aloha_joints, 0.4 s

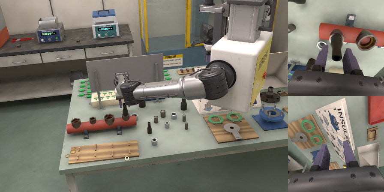R joints 8 109 -23 137 -87 66 9, 299 -420 338, 0 0 -100, 52 -85 0, 34. L joints 73 11 -92 58 78 -78 -3, 628 53 170, 0 0 -100, 79 61 0, 37. Torso joints 470. Base. Camera -282 1180 1045, 49 -72 -50, -84 -53 -6
[1.280, 0.183, -1.599, 1.015, 1.364, -1.356, -0.057, 0.39, 0.141, 1.900, -0.407, 2.386, -1.522, 1.160, 0.162, 0.36, 0.470, 0.000, 0.000, 0.000]

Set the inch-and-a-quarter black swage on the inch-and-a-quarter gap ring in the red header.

[1.346, 0.356, -1.610, 1.401, 1.377, -1.422, 0.177, 0.39, 0.142, 1.902, -0.409, 2.387, -1.521, 1.158, 0.162, 0.36, 0.469, 0.000, 0.000, 0.000]
